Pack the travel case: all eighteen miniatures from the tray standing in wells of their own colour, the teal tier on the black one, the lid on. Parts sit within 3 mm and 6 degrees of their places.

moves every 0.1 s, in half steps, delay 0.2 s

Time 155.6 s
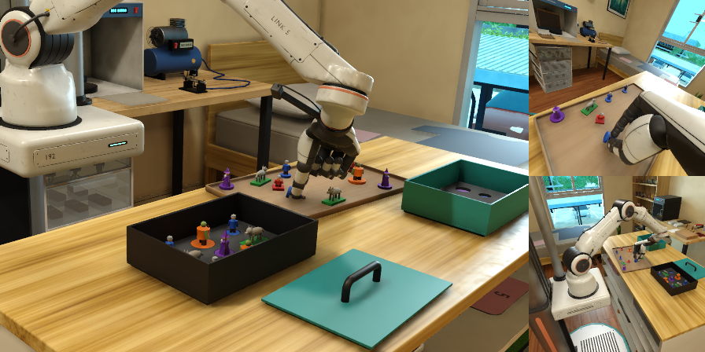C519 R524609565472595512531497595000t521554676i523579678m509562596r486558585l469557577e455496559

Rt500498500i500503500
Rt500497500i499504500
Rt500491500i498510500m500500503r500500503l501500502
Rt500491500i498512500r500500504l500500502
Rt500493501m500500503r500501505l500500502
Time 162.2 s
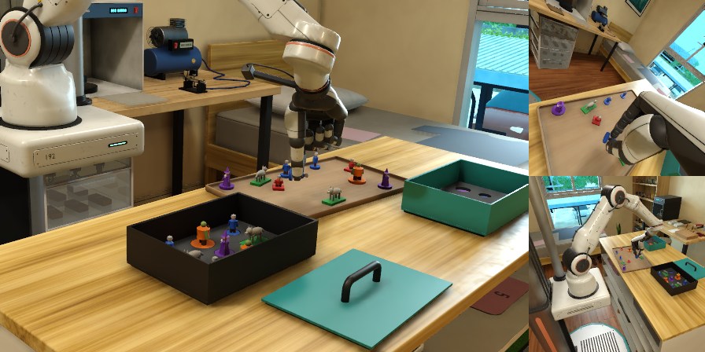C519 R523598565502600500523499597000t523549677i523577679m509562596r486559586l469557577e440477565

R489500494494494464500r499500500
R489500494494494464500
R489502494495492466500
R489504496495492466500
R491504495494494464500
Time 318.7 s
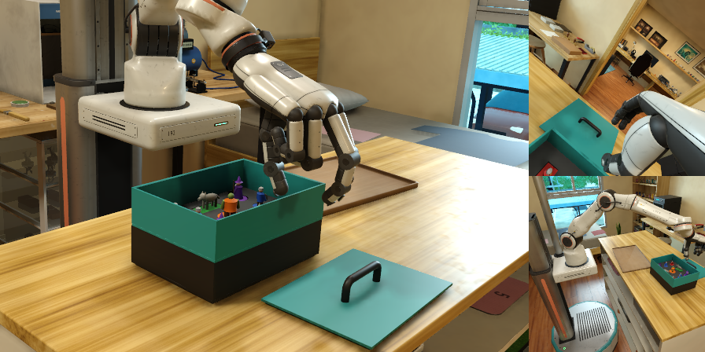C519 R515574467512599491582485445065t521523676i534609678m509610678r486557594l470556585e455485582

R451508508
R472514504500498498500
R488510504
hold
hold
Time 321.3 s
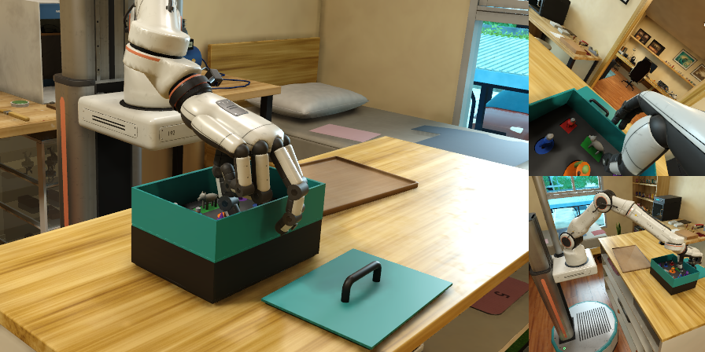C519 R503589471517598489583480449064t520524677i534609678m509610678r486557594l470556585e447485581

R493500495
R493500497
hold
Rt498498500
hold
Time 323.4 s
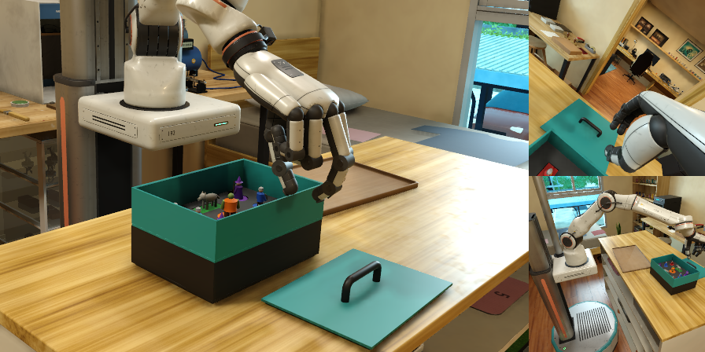C519 R521575467509599495582490443035t522539677i533595677m509595677r486557593l470555584e455486581

R582538495504506510500
R558554497503504504500
R536564498500502502500
R514556500
R506540501
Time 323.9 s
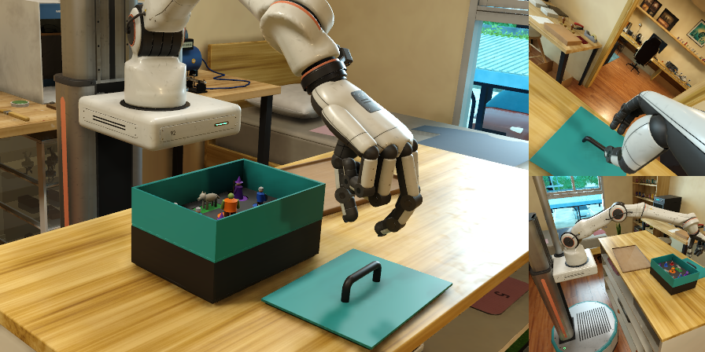C519 R542586465500600501579500438036t522538677i533595678m509595677r486557594l470556585e470503575

R500518502
R498506502
hold
hold
R494510501
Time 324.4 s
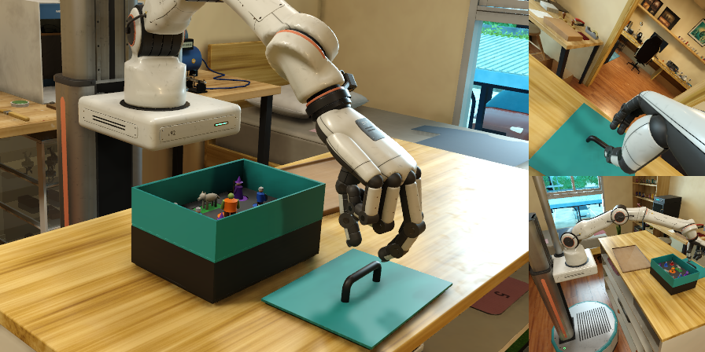C519 R543594465500600500579500438036t522538677i533595678m509595677r486557594l470556585e471507573

R490524500
R490538500
R494542501
R498536502
R498522502
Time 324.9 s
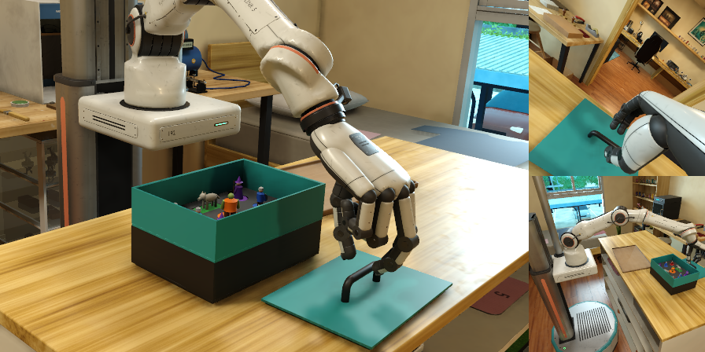C519 R542600464500600500579500438036t522538677i533595678m509595677r486557594l470556585e471509572

R499510504
hold
hold
hold
Rt500503500i500499500m500498500
Rt500506500i500497500m500496500
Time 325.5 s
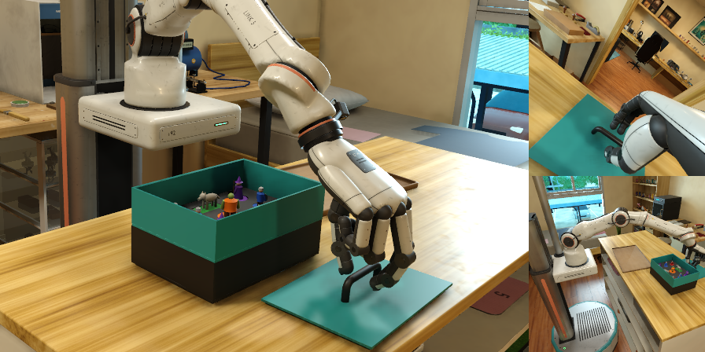C519 R541605465500600500579500438036t522538677i533595678m509595677r486557594l470556585e471511572

hold
Rt500505500i500497500m500496500
Rt500504500i500497500m500496500
Rt500504500i500497500m500496500
Rt499504500i500497500m500496500
Rt499504500i500497500m500496500
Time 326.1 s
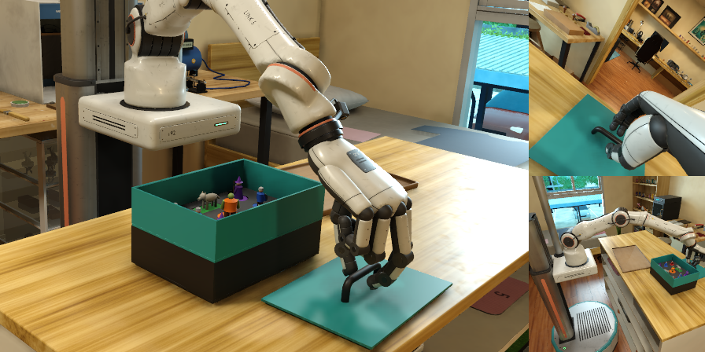C519 R541605465500600500579500438024t522545677i533591678m509590678r486557594l470556585e471511572

Rt500504500i500497500m500496500
Rt500504500i500497500m500496500
Rt500499500i500497500m500496500
Rt500499500i500497500m500496500
Ri500496500m500501500
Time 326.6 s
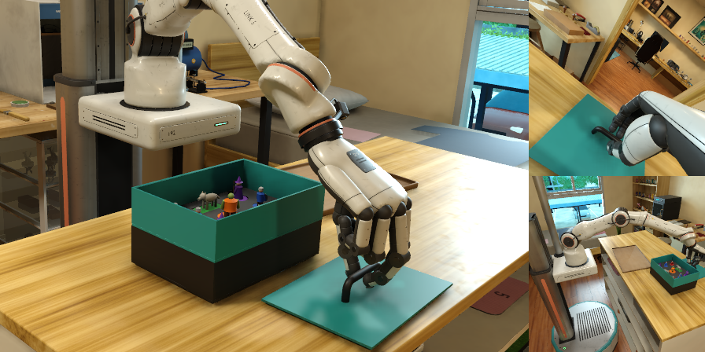C519 R541605465500600500579500438014t521550677i533586678m509583678r486557594l470556585e471511572

Rm500501500
Ri500496500
Ri500496500
Ri500499500
Rt501508498i499499499m500497499r500500499l500500499
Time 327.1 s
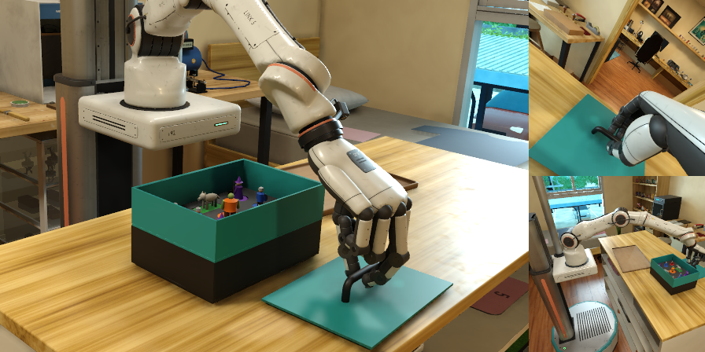C519 R541605465500600500579500438012t521549677i533582678m509583678r486557594l470556585e471511572

Rt501515496i499496498m500494498r500500496l501500496
Rt502520493i499493497m500492496
R500494500t502517494i499491497r500500496l501501496
R500480502m499492497r500500496l501501496
R498460502t501516495i498491497m499492497r500500496
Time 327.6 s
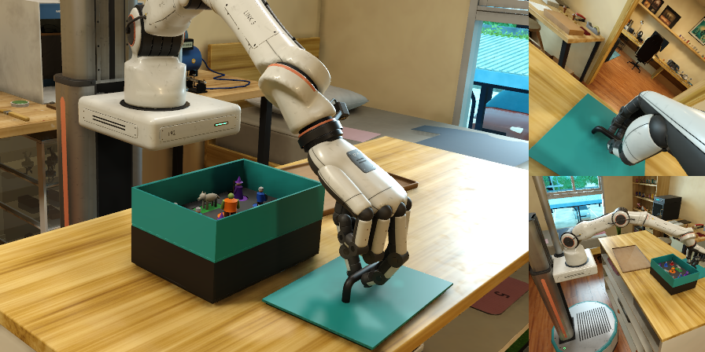C519 R541605465500600500579500438007t521552676i533581678m509581677r486557590l470556581e471511572

R498434502r500501496l500501497
R496416503r500501496l500501497
R492402503
R485398506r499501496l500501497
R473402510502502500500
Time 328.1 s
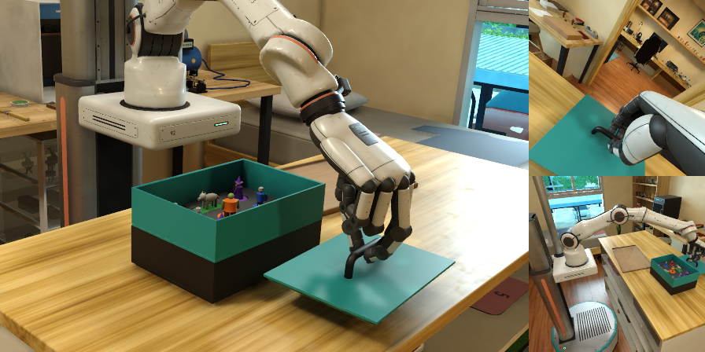C519 R541593464500600499579500438007t521552676i533580677m509581677r486558584l470557576e470506574

R461410512
R446430516r500502498l500501499
R430456521
R415470525500502502500
R405474527
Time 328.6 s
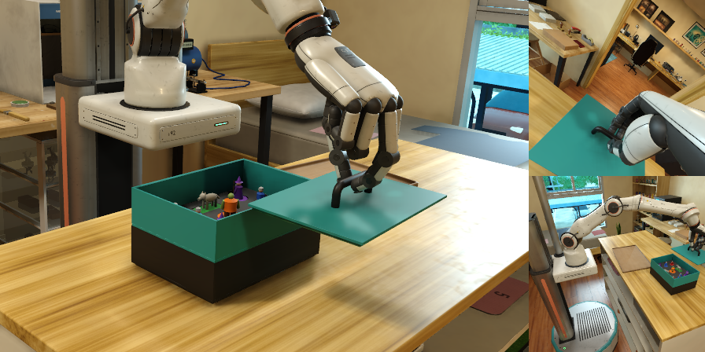C519 R533568467501600500578499437007t521552676i533580677m509581677r486559581l469559573e465492579

R401478529502502500500
R405482527
R415492523502502502500
R432502521
R454516515
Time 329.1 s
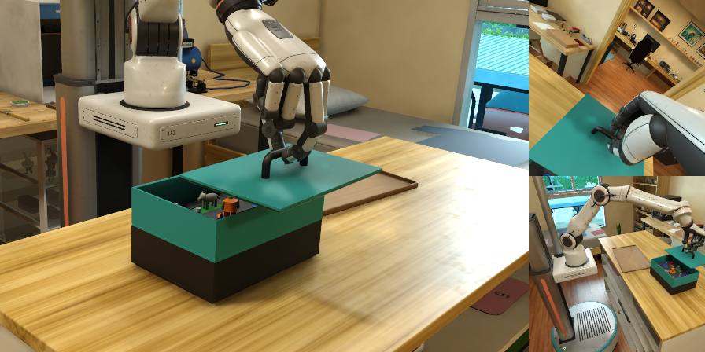C519 R508562474501600499577499436007t521552676i533580677m509581677r486560580l469559573e452477590

R477522508
R492516503
hold
hold
hold
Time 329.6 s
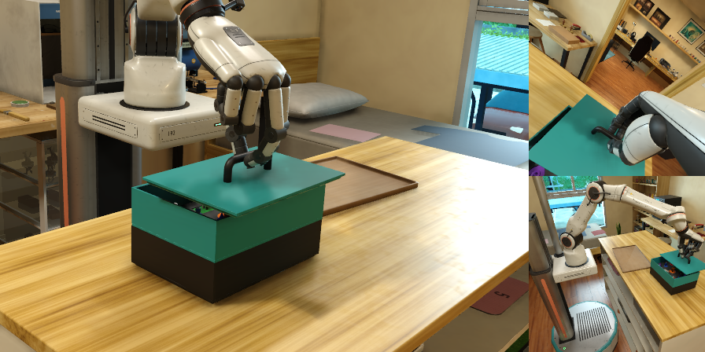C519 R497566477500600500576500435007t521552676i533580677m509581677r486560580l469559573e448474592

hold
hold
R501498504
hold
R501496504
hold
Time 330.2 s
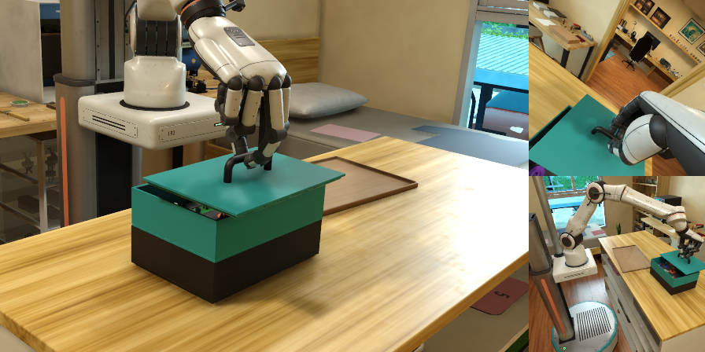C519 R497566477500600500576500436007t521552676i533580677m509581677r486560580l469559573e449474592

hold
R491496518498502498500
R481498535496502499500
R471500551496502499500
R470506555496502499500
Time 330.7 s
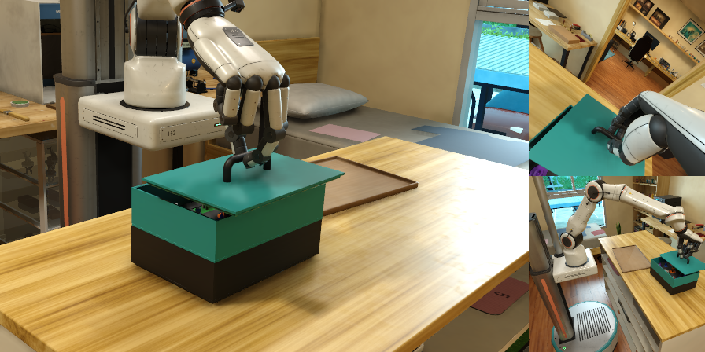C519 R496567479501600499576499435007t521552676i533580677m509581677r486560580l469559573e448473593

R476516542498502498500m499491496r499501499
R488522524
R495520509500500500500
R499514504
Rt501510497i499495499m500496499r500501500
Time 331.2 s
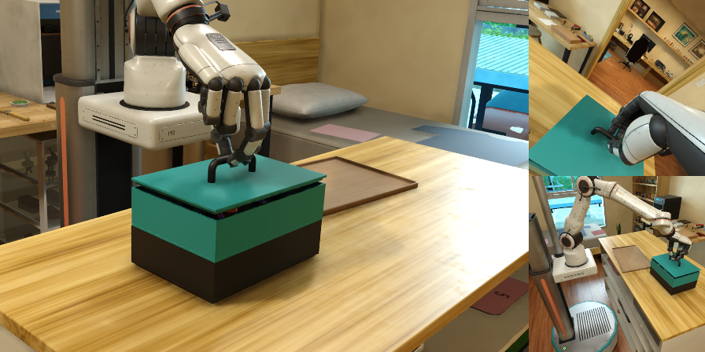C519 R491571489502600496575496434004t521554676i533579677m508579677r485560579l469559573e445466603

R501508504t500505499i500498500m500499500r500500501l501499501
R499508506t500501500i500501500m500501500r500499503l501499503
R500508510r500498505l501498504
R499510508504500501500r500499505l501498504
R501512504t500499500i500499500r500499504l501499503
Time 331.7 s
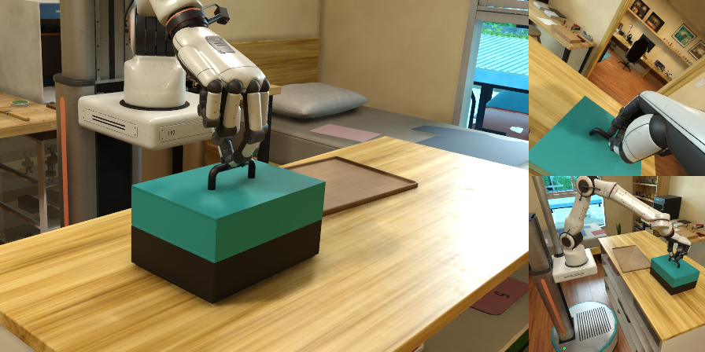C519 R491571489502600495575495434000t521557675i533578677m508578676r486560582l469558574e445466603

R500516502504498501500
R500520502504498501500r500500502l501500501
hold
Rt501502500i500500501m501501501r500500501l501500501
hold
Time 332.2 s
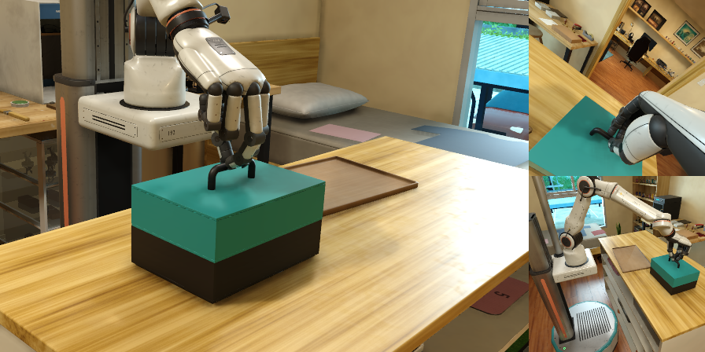C519 R491572489502600498575497434001t521556675i533578677m508578676r486559587l470557578e445467602

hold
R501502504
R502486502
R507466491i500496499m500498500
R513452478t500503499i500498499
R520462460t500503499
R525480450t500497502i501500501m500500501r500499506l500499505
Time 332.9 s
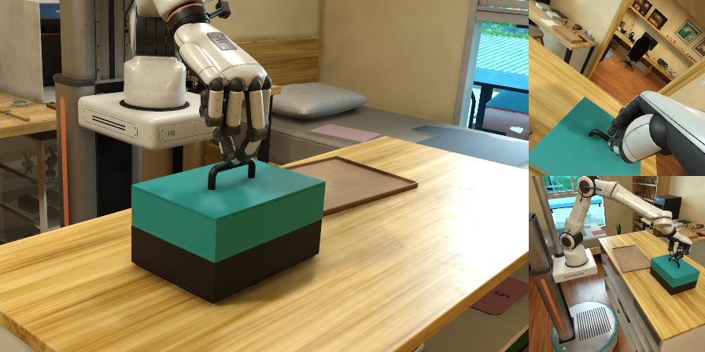C519 R491568488501600499575498434000t522557675i533578678m509579677r486559587l470557579e445467602

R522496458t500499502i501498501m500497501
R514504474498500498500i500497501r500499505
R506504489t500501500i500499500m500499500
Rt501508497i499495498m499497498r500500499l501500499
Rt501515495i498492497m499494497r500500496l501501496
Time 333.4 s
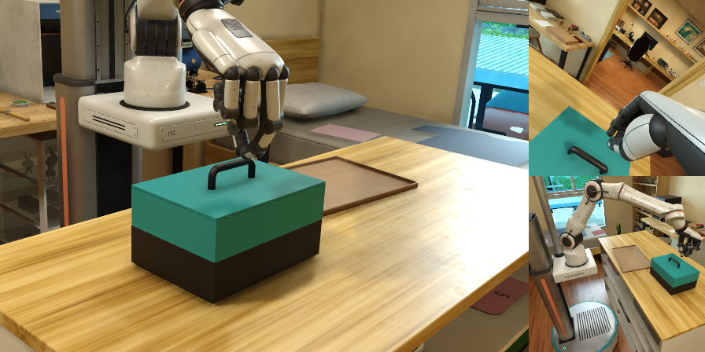C519 R497564478501600499575499434000t522557677i534575678m509575678r486557593l469556584e448472594

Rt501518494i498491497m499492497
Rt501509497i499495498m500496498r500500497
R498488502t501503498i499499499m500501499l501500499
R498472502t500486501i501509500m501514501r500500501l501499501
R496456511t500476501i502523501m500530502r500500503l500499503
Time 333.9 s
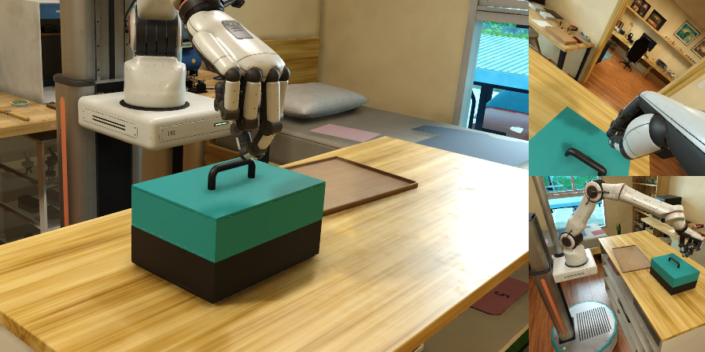C519 R497564477502600498575498434000t521561675i534573678m508573677r486557590l470557580e448473594

R493444523t500470502i501527501m500525501
R486436539t500476501i499519500m500520500r500500503l500500503
R476438556t500486500i498514500
R473448563
R477458560i500505500
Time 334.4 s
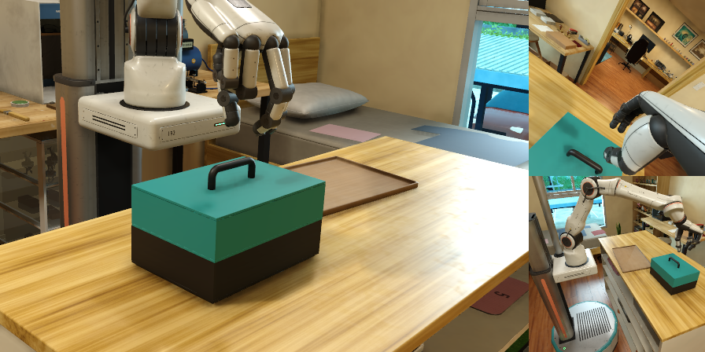C519 R495552481502600498575497434048t522532677i534599678m509602678r486557592l470556583e446468600

R481470547
R487478532
R493488519
hold
R498500502
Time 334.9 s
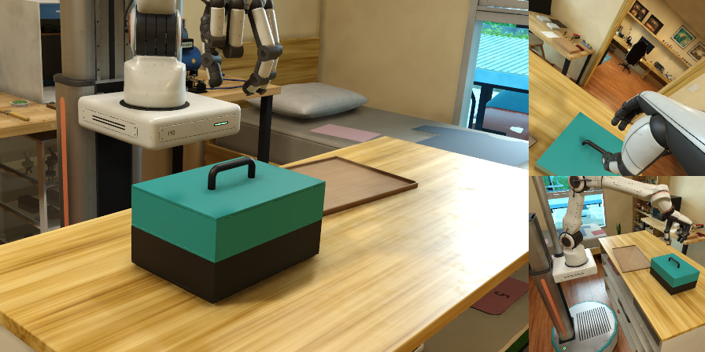C519 R490542495502600497575497434060t521526677i534607678m509607678r486557594l470556584e443460615

hold
R498498502
hold
hold
R498498502
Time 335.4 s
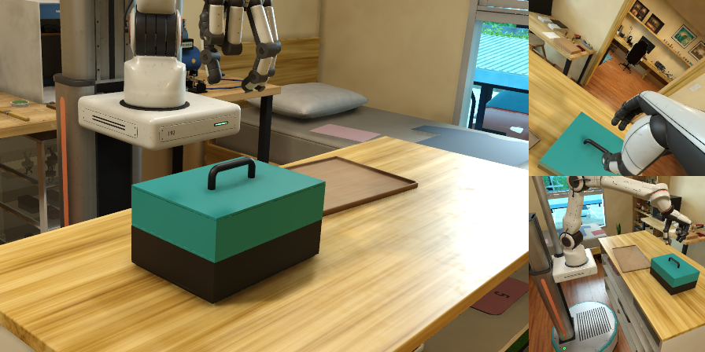C519 R490542495502600498575497434060t521526677i534607678m509607678r486557594l470556584e443460615

hold
hold
hold
hold
hold
